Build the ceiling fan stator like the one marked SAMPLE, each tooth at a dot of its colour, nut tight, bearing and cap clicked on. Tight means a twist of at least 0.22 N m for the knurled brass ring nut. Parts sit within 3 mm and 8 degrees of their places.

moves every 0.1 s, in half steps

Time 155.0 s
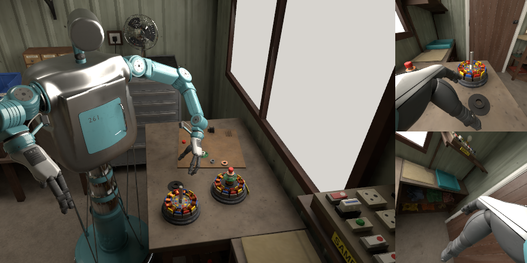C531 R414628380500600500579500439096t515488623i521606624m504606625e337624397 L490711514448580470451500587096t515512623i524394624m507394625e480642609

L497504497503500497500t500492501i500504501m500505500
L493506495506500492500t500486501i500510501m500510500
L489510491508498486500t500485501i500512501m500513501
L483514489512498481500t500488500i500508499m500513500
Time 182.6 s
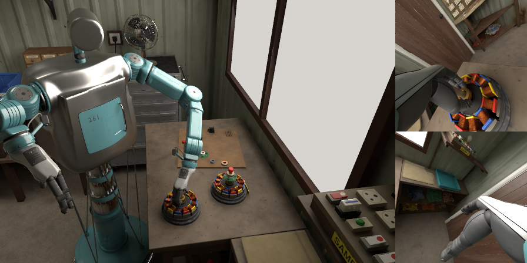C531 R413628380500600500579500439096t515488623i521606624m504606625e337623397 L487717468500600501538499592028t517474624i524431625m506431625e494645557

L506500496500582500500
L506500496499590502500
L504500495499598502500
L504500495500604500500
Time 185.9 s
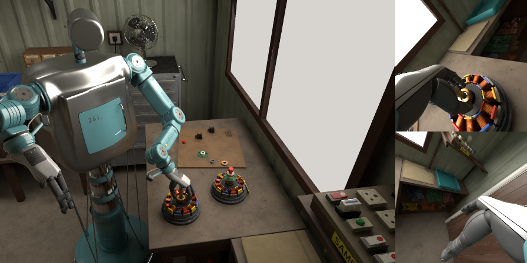C531 R414628380500600500579500439096t515488623i521606624m504606625e337623397 L487716467500600499400500509038t515480624i523426626m507427626e472667543

L498500499503394499500
L496502500502406501500e451488415
L496502500502428501500e475476434
L500500500503462499500
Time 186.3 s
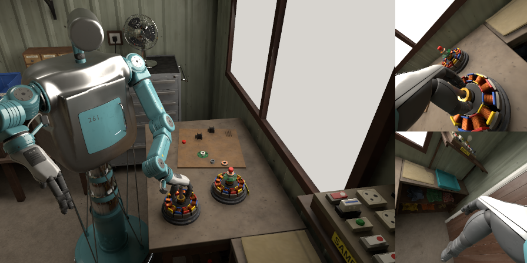C531 R414628380500600500579500439096t515488623i521606624m504606625e337623397 L487716467500600499417499445038t515480624i523426626m507427626e462665526

hold
hold
L498500499500500500500
hold
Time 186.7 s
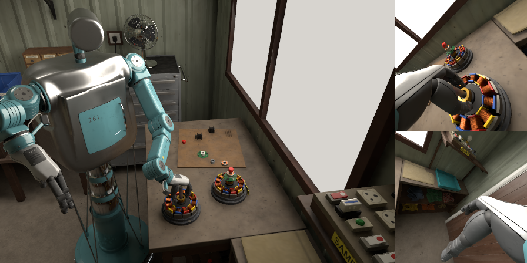C531 R414628380500600500579500439096t515488623i521606624m504606625e337623397 L487716467500600500420500440038t515480624i523426626m507427626e462664524

hold
Lt500496500i500504500m500505500
L500502500t500490500i500510500m500506500e511494500
Lt500490500i500508500m500506500
L500502500499506502500t500500499i500501500m500502499
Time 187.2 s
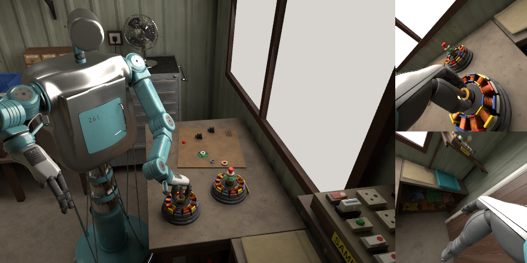C531 R414628380500600500579500439096t515488623i521606624m504606625e337624397 L487716467501600500420501440030t515475625i524431626m507430626e463663524

L500502500499532502500t501492497i500504498m499506497e522504526
L500502500500562500500t501483495i499509497m499510496
L500500500500586500500t502476493i499512497m499512496
L500500500500600500500
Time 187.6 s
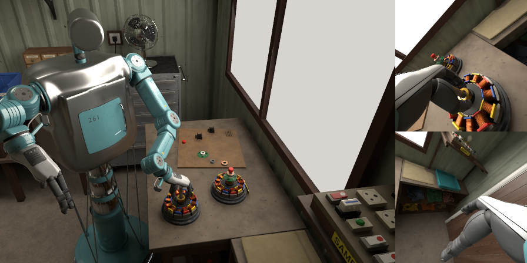C531 R414628380500600500579500439096t515488623i521606624m504606625e337624397 L487717467500600500403500477028t516475624i524432625m506431625e470664534

L500500500500608500500
L502500501499608502500t501477493
L502500501499608502500i498510497e562462582
L502500501500608500500
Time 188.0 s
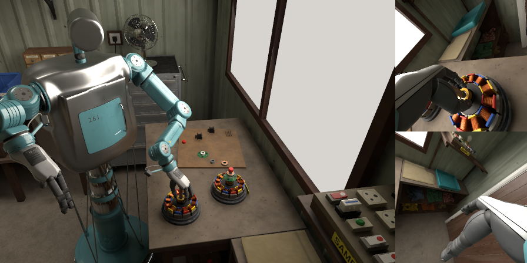C531 R414628380500600500579500439096t515488623i521606624m504606625e337624397 L487717467500600500415500553028t516475624i524433625m506432625e482660552

L504500502500608500500
L504502502501606503500e550438536
L504502500499596502500
L504500500499582502500
